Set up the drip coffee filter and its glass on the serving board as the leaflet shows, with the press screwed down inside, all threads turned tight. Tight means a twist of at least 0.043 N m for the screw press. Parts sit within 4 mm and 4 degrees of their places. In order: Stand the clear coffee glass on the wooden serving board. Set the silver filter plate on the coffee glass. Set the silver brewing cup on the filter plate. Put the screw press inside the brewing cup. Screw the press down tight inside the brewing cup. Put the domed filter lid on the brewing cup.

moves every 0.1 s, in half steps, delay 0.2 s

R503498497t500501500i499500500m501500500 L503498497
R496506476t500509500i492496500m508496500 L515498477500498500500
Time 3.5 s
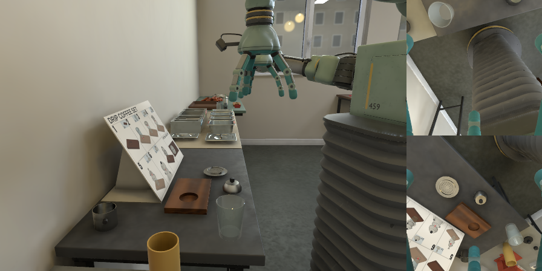C514 R549517470500600500517500401142t500418647i571541647m429541647e566487531 L534512402500600500483500599142t500582647i571459647m429459647e565463339

R483522442t500512500i490494500m510494500 L533500445500494500500
R468540405t500511500i491494500m509494500 L552500409500488500500
R459552374t500508499i491495499m509495499 L568502377500486500500
R453560358t500506500i491495500m509495500 L577504360500484500500
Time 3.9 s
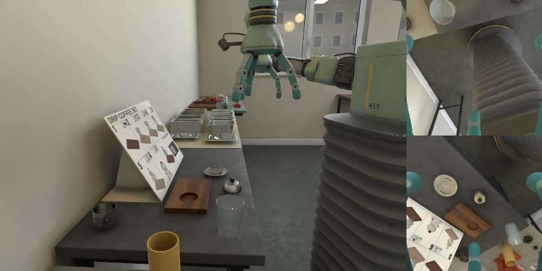C514 R546520465500600500517500401124t500430647i561535647m439535647e561488527 L537512397500600500481500598142t500582647i571459647m429459647e567463333

R451562352t500505500i491495500m509495500 L583504353500482500500
R451564352t500506500i496498500m504498500 L583506358500482500500
R451564354t500507500i496498500m504498500 L581510365500482500500
R451564354t500499500i498499500m502499500 L569520386499486498500
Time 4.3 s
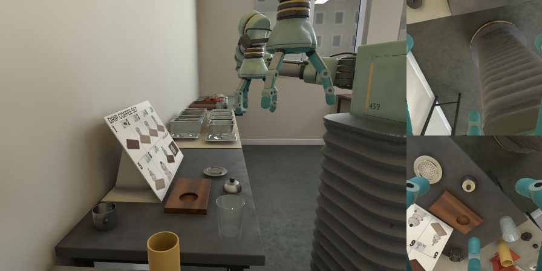C514 R538529443501600500517500401104t500438647i551530647m449530647e547493508 L548513375499600500472500596142t500582647i571459647m429459647e576465311

R451564352t500505501i487492500m513492500 L555532410499490498500
R451564352t500501500i499499500m501499500 L535532443499494498500
R449566353t500503500i498499500m502499500 L519524470
R450564354t500502500i505503500m495503500
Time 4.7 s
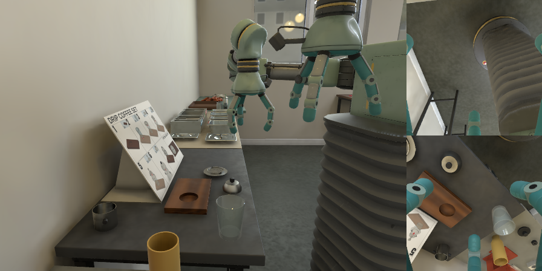C514 R531539421501600501517500401090t500442647i544525647m456525647e539499488 L557517359500600500466500594142t500582647i571459647m429459647e586469297

R448566357t500502500
R452564360
R454566366
R461566386
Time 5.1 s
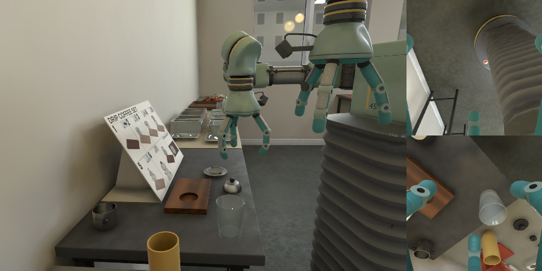C514 R523550399501600501517500401095t500444647i548528647m452528647e536504466 L558519358500600500465500594142t500582647i571459647m429459647e587470295

R470566417
R482554449
hold
R497514492
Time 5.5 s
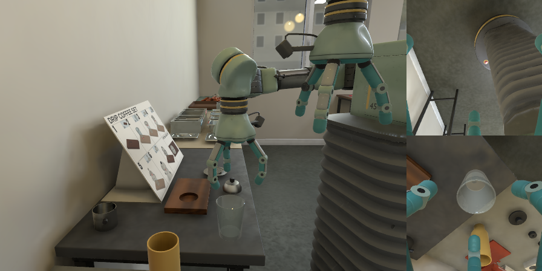C514 R517560383501600501517500401096t500444647i548528647m452528647e537509450 L558519357500600500466500594142t500582647i571459647m429459647e587470295

hold
hold
hold
hold
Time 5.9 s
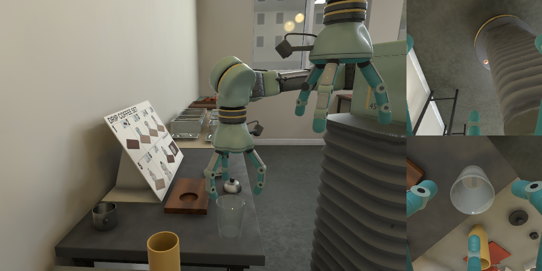C514 R517562382500600500517500401096t500444647i548528647m452528647e538511449 L558519358500600500466500594142t500582647i571459647m429459647e587470295

hold
R501496504 L503496503
R502494506 L504496505
hold
hold
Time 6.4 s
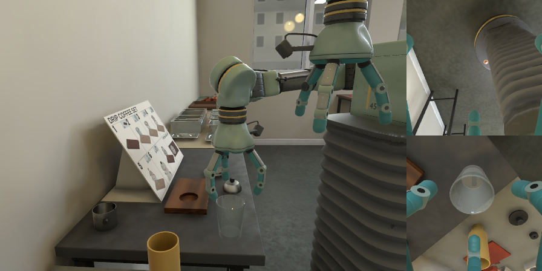C514 R517562382500600500517500401096t500444647i548528647m452528647e538511449 L558519358500600500465500594142t500582647i571459647m429459647e587470295

hold
R503502503
R501522504
R501546504e505540496
R499570504e508558493
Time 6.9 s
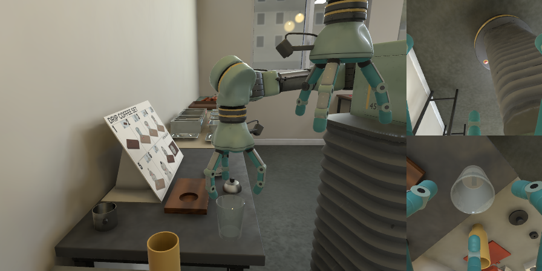C514 R517562382500600500517500401096t500444647i548528647m452528647e538511449 L558519358500600500466500594142t500582647i571459647m429459647e587470295

R499580504e509558497
R499576503e508542497
R499562503
R501540502
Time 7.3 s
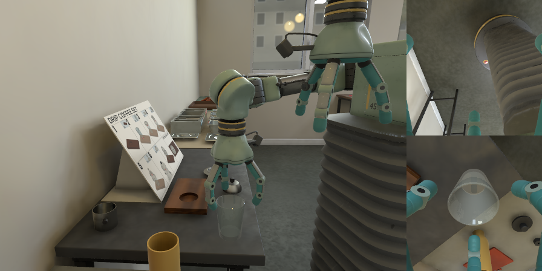C514 R516572382500600500517500401096t500444647i548528647m452528647e539519449 L558519358500600500466500594142t500582647i571459647m429459647e587470295

hold
hold
hold
hold
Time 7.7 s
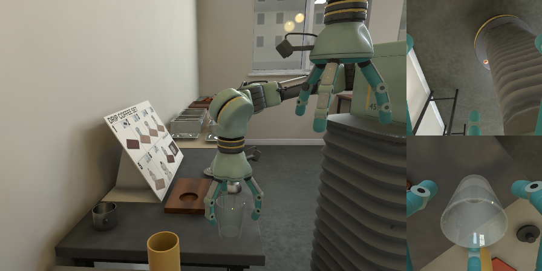C514 R516579382500600500517500401096t500444647i548528647m452528647e539521449 L558519358500600500466500594142t500582647i571459647m429459647e587470295

hold
R501498504t500508500i494496500m506496500
Rt500512500i490494500m510494500
Ri490494500m510494500
Rt500511500i490494500m510494500
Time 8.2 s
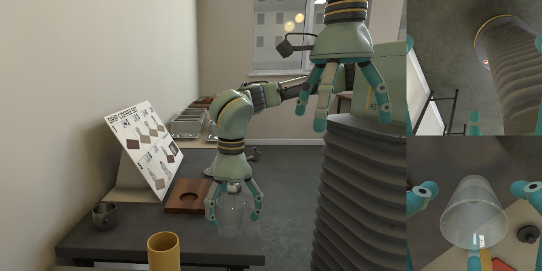C514 R516579382500600500517500401084t500451647i544525647m456525647e539521449 L558519358500600500466500594142t500582647i571459647m429459647e587470295

Rt500512500i489494500m511494500
Rt500513500i489494500m511494500
Rt500503499i496498499m504498499
Rt500505497i492496497m508495497
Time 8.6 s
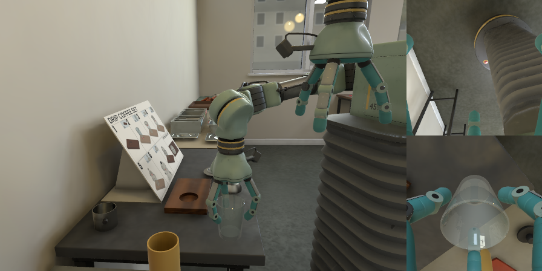C514 R516579382500600500517500401059t500464648i533519647m467519647e539521449 L558519358500600500466500594142t500582647i571459647m429459647e587470295

Rt500510496i487492495m514492495
Rt500512497i486492495m515491495
Rt500511497
L503496503
hold
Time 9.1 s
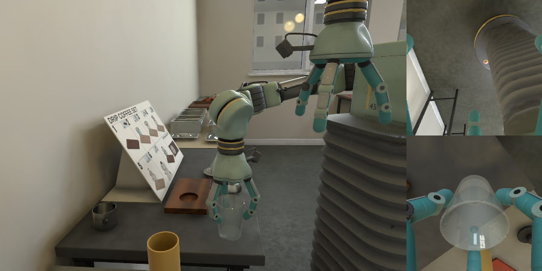C514 R516579382500600500517500401057t500464646i532518646m468518647e539521449 L558519358500600500466500594142t500582647i571459647m429459647e587470295

hold
R496456512
R485422529
R456412567
R432428605
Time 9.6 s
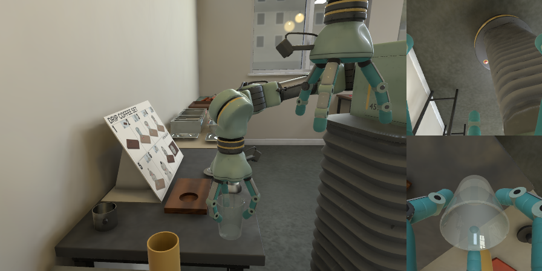C514 R515575383500600500517500401057t500464646i531518646m468518647e538519450 L558518358500600500466500594142t500582647i571459647m429459647e587470295

R410462634
R401486650
R401504650
R408512640
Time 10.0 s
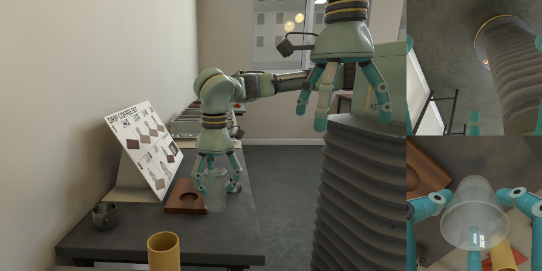C514 R504567400500600500517500401057t500464646i531518646m468518647e536512463 L558518358500600500466500594142t500582647i571459647m429459647e587470295

R427522611501500502500
R448528580
R473524548
hold
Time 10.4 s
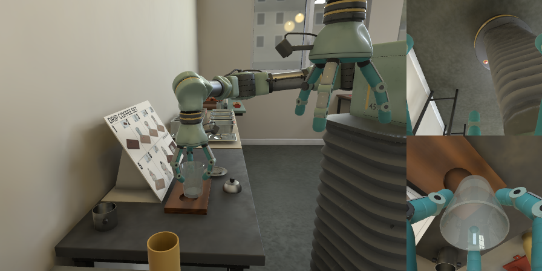C514 R491570419500600500517500401057t500464646i531518646m468518647e537512473 L558518358500600500466500594142t500582647i571459647m429459647e587470295

hold
R501500504
hold
hold
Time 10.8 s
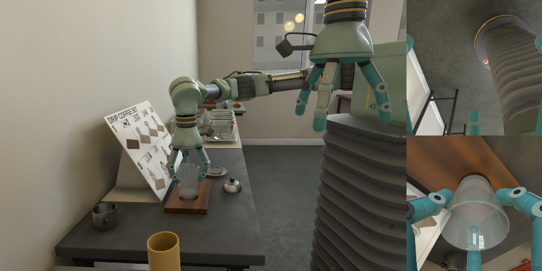C514 R489572422500600500517500401057t500464646i531518646m468518647e537513474 L558518358500600500466500594142t500582647i571459647m429459647e587470295

hold
hold
R504496499
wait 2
R504498499
R504502499
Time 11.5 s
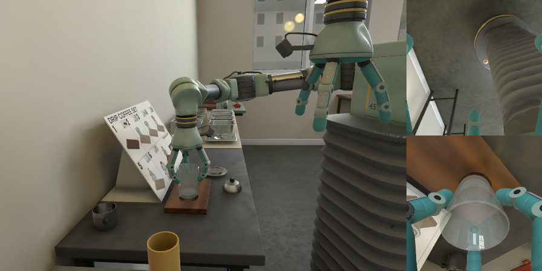C514 R489573422500600500517500401057t500464646i531518646m468518647e537513474 L558518358500600500466500594142t500582647i571459647m429459647e587470295

R501506497
R502508499
R502508499
R503508501
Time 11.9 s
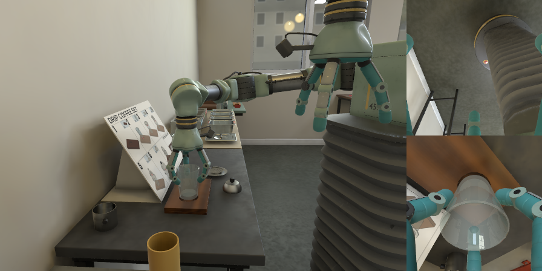C514 R489574421500600500517500401057t500464646i531518646m468518647e537514474 L558518358500600500466500594142t500582647i571459647m429459647e587470295

R503508501
R503508501
R504508501
R504506501
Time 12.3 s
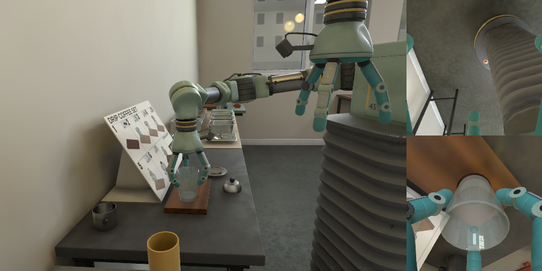C514 R489576421500600500517500401057t500464646i531518646m468518647e537515474 L558518358500600500466500594142t500582647i571459647m429459647e587470295

R503506501
R503504501
hold
hold
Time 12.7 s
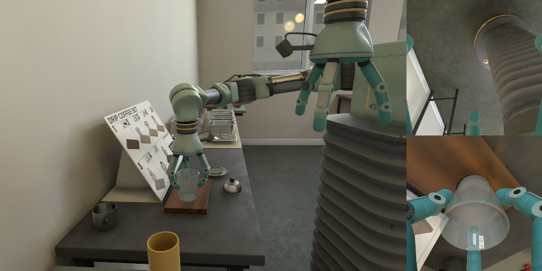C514 R489577421500600500517500401057t500464646i531518646m468518647e537516473 L558518358500600500466500594142t500582647i571459647m429459647e587470295

hold
R503502501499500498500t500505499i493497498m508496498
Rt500501500i500500501m501500500
Rt500498500i501501500m499501500
Rt500497500i502501500m498501500
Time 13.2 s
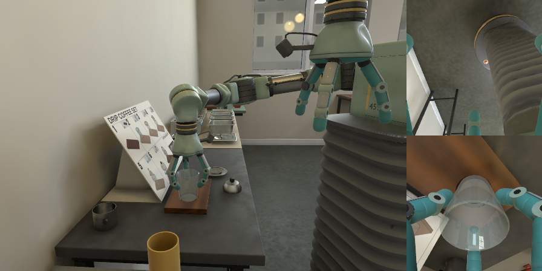C514 R489577421500600500517500401058t500464646i532518646m467519647e537516473 L558518358500600500466500594142t500582647i571459647m429459647e587470295

R503500501t500496500i503502500m497502500
R503490501t500493500i507504500m493504500
R503466501t500485500i513508500m487508500
R503438501t500479500i519511500m482511500
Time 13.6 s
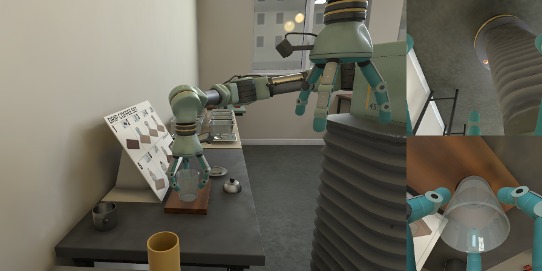C514 R489578421501600500517500401067t500459646i536520647m464521647e537516473 L558518358500600500466500594142t500582647i571459647m429459647e587470295

R503418501t500482500i516509500m485509500
R505410507500496500500
R515424529500476500500
R527444558500452500500
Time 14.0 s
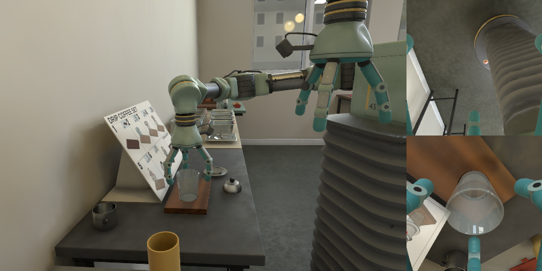C514 R489568421500600500517500401109t500437647i554531647m446531647e537510474 L558518358500600500466500594142t500582647i571459647m429459647e587470295

R541468591500426500500
R552486615499406498500
R558498630499394498500
R560504636499388498500
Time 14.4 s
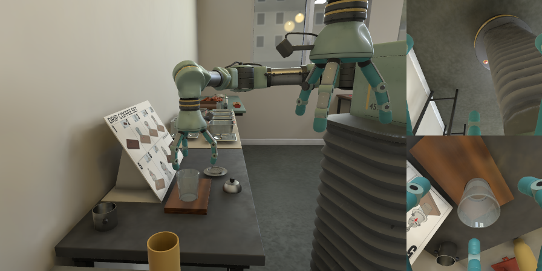C514 R493561432500600500546500411111t500436647i555531647m445532647e538504487 L558518358500600500466500594142t500582647i571459647m429459647e587470295

R560506636499386498500
R561506633500386500500
R561510633500386500500
R560522631500390500500
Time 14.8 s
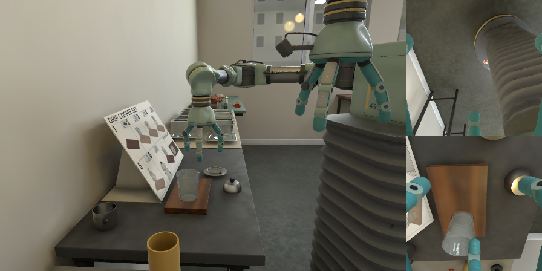C514 R502562452500600500588500452111t500436647i555531647m445532647e546502507 L558518358500600500466500594142t500582647i571459647m429459647e587470295

R553550617501402497500
R545580596501418497500
R531598563501446497500
R519594534500470500500
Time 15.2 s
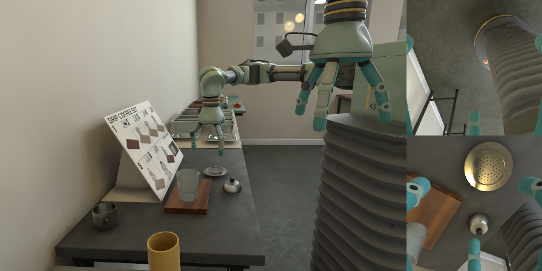C514 R510569471500600500600500503111t500436647i555531647m445532647e557503523 L558518358500600500466500594142t500582647i571459647m429459647e587470295

R509566514
hold
hold
hold
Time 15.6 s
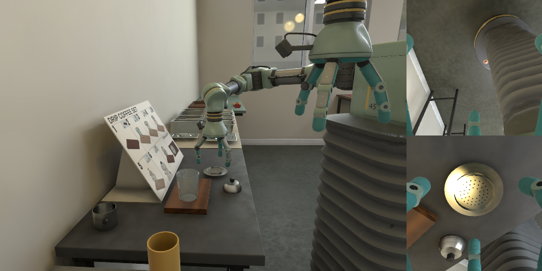C514 R512581475501600500599499516111t500436647i555531647m445532647e559508526 L558518358500600500465500594142t500582647i571459647m429459647e587470295

hold
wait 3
R501496497
hold
hold
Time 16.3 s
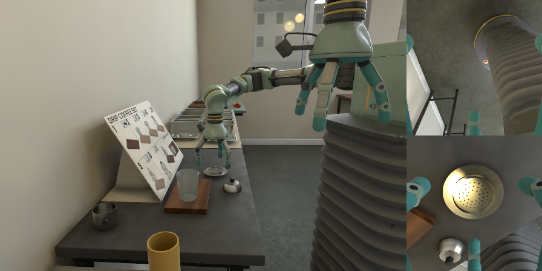C514 R512581475501600500599499516111t500436647i555531647m445532647e559508526 L558518358500600500466500594142t500582647i571459647m429459647e587470295

R501520497
R501540496
R501556496
R501554497
R502538499
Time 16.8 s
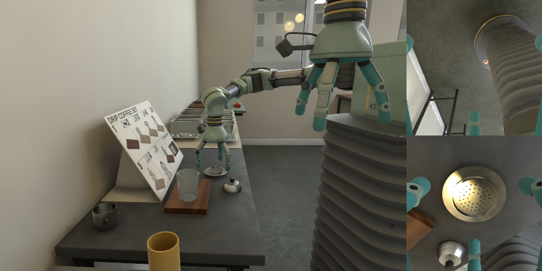C514 R512586475501600500599499516111t500436647i555531647m445532647e559511525 L558518358500600500466500594142t500582647i571459647m429459647e587470295

hold
hold
hold
hold
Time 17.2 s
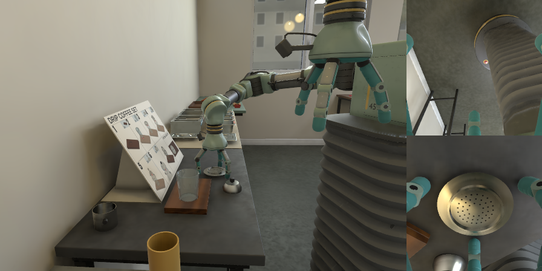C514 R512591475501600500599499516111t500436647i555531647m445532647e558513524 L558518358500600500466500594142t500582647i571459647m429459647e587470295

R502496499501498502500t500507500i497498500m503498500
Rt500515500i490495500m510494500
Ri490495500
Rt500507500i490494500m510494500
Ri491495500m509495500
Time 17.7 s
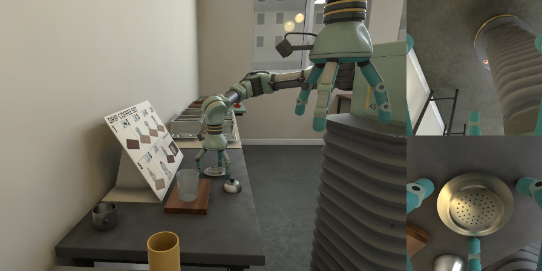C514 R512591475500600500599500517096t500447647i550528647m451528647e559513524 L558518358500600500466500594142t500582647i571459647m429459647e587470295

Rt500492500i497498500m503499500
Rt500499500i492496499m508496499
Rt500505500i485492498m515492498
Rt500509500i484492498m516492498
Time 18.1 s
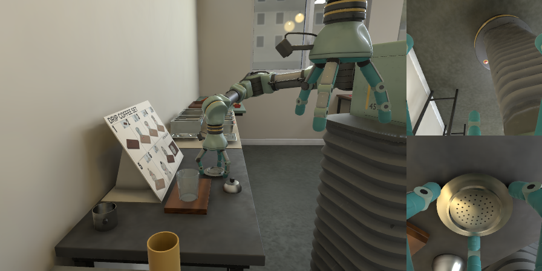C514 R512591475500600500599500517090t500445647i545525647m455526647e559513524 L558518358500600500466500594142t500582647i571459647m429459647e587470295

hold
Ri486494498
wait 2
R502456499
R501412497
R494366483499488503500
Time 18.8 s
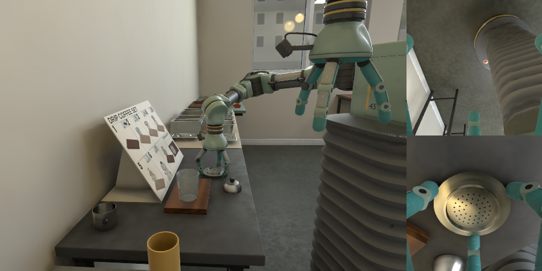C514 R512590475500600501599500517086t500446647i544524646m456524647e559513524 L558518358500600500466500594142t500582647i571459647m429459647e587470295

R486348462500472500500
R473364425500444500500
R456394390500418500500
R444432363500398500500
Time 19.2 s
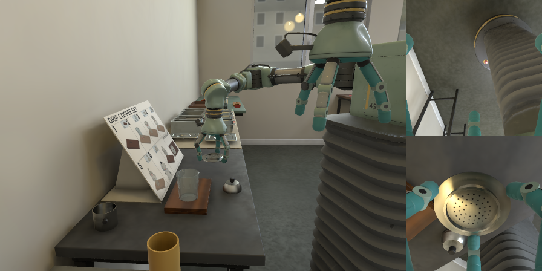C514 R510570471499600500596501528086t500446647i544524646m456524647e557503523 L558518359500600500466500594142t500582647i571459647m429459647e587470295

R437460348500386500500
R437478344500382500500
R437486344500382500500
R439492350501386502500
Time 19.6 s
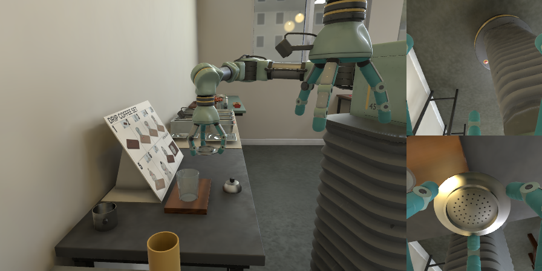C514 R501562450500600500567500574086t500446647i544524646m456524647e545496504 L558518358500600500466500594142t500582647i571459647m429459647e587470295

R443496361501394502500
R455508388499414503500
R468518418499436503500
R483518453499462503500
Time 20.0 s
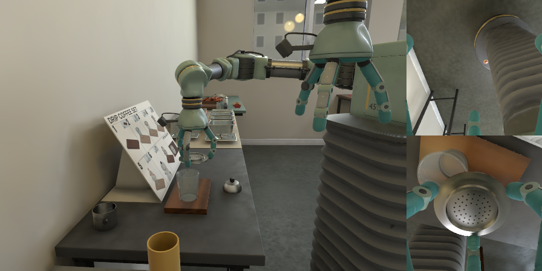C514 R491562428500600500517500599086t500446647i544524646m456524647e538495481 L558518358500600500466500594142t500582647i571459647m429459647e587470295

hold
R500504494
hold
hold
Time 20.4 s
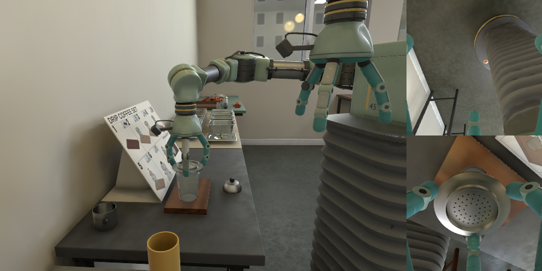C514 R489564422500600500500500600086t500446647i544524646m456524647e537496474 L558518358500600500466500594142t500582647i571459647m429459647e587470295

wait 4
R503498503
Ri485495498
hold
R503496503
hold
hold
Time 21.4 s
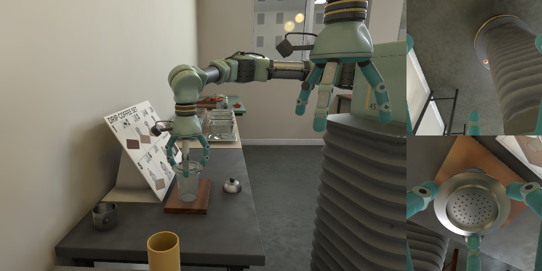C514 R489565422499600500500500600086t500446647i543524646m456524647e537496474 L558518358500600500466500594142t500582647i571459647m429459647e587470295

hold
R503500501
R501504502501500497500
R501508502
R501510502
R503510501
R503512501
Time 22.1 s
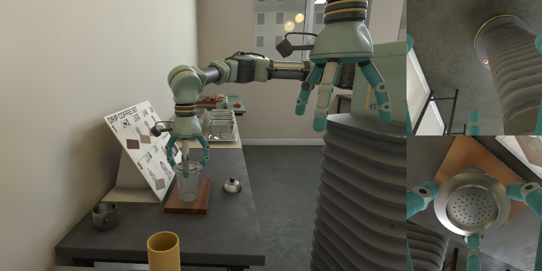C514 R489565422500600500500500600086t500446647i543524646m456524647e536497474 L558518358500600500466500594142t500582647i571459647m429459647e587470295

R503510501
R503510501
R503506501
R504506501
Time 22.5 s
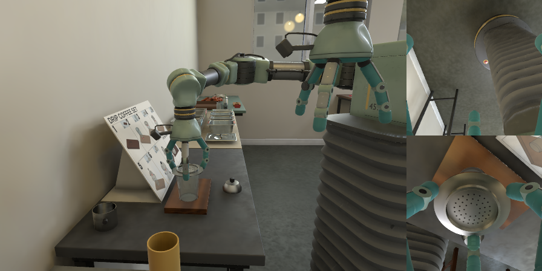C514 R489568422501600500500500600086t500446647i543524646m456524647e536498473 L558518358500600500466500594142t500582647i571459647m429459647e587470295

hold
hold
R503500501
hold
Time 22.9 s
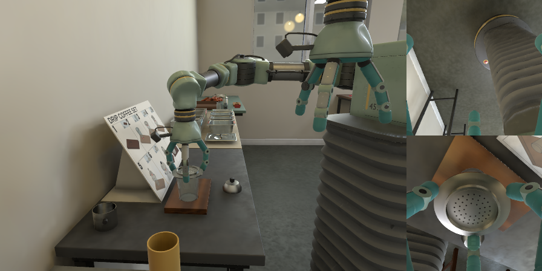C514 R489569422500600500500500600086t500446647i543524646m456524647e536499473 L558518358500600500466500594142t500582647i571459647m429459647e587470295

R503498501
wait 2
Rt500504500i493497500m508497500
R503496501t500499500i500500501m500500501
Rt500498500i501501500m499501500
Rt500497500i502501500m498501500
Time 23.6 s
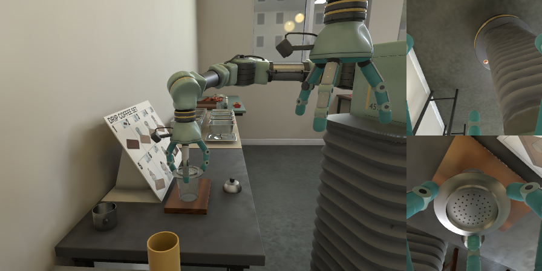C514 R489569422500600500500500600087t500446647i544524647m456525647e536499473 L558518358500600500466500594142t500582647i571459647m429459647e587470295

Rt500496500i503502499m497502499
R503494501t500494500i507505500m493504500
R503482501t500497500m494504500
R503468501
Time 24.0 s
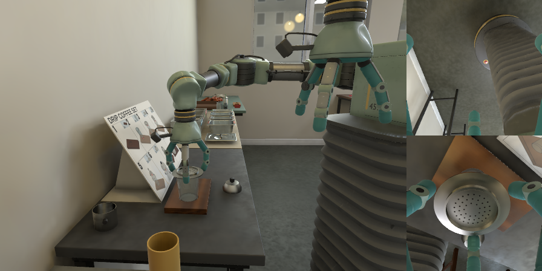C514 R489569422501600500500500600097t500441647i548527647m451527647e536499473 L558518358500600500466500594142t500582647i571459647m429459647e587470295

R503454501
R507446502m500501500
R527434505
R554422508501498502500
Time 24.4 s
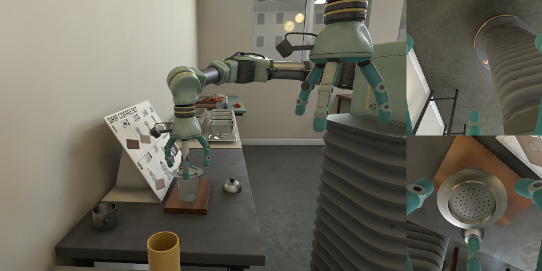C514 R489564422500600500500500600104t500440647i552530647m448530647e536495474 L558518358500600500466500594142t500582647i571459647m429459647e587470295

R585410512
R608404516
R621406518500498500500e523450570
R621410518e525452563
